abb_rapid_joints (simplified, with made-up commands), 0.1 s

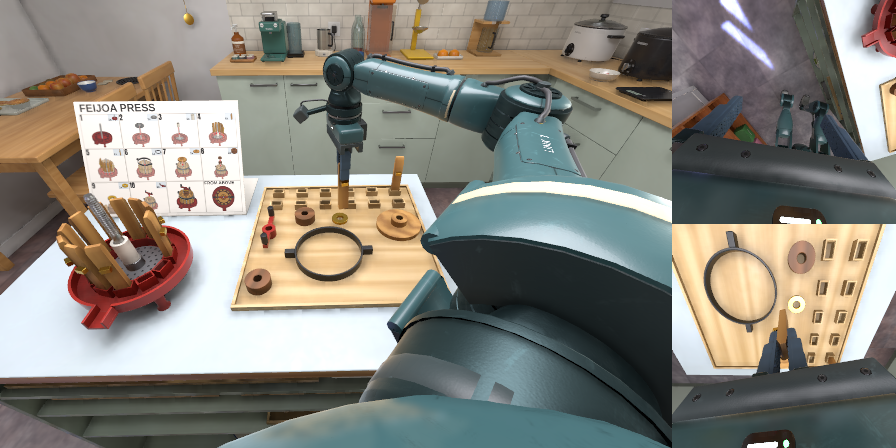R joints 95 77 -90 85 90 -95 -47, 435 -506 175, 0 -1 -100, 82 -57 0, 11. L joints 133 48 -109 102 -60 98 -128, 413 225 341, 0 0 -100, 0 -100 0, 110. Torso joints 375. Base. Head -50 41. Camera 84 -64 511, 49 -58 -66, -76 -65 0
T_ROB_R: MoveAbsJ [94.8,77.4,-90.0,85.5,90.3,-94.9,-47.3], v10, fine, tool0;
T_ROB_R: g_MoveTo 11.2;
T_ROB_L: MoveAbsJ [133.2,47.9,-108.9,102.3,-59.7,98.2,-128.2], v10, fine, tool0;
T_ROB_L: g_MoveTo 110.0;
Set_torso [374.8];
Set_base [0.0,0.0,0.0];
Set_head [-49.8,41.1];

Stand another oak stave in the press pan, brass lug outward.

T_ROB_R: MoveAbsJ [94.2,72.0,-88.3,89.1,90.8,-95.8,-42.4], v400, fine, tool0;
T_ROB_R: g_MoveTo 6.5;
T_ROB_L: MoveAbsJ [133.2,48.0,-108.9,102.3,-59.7,98.1,-128.3], v10, fine, tool0;
Set_head [-49.7,41.1];
